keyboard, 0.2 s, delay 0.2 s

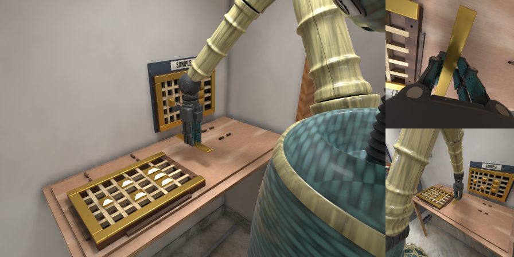R -14 430 857, 1 100 0, 75 -1 66, 29. Camera 533, -1 41 91, 100 3 0

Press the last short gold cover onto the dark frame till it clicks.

> a19 f5 s35 x29
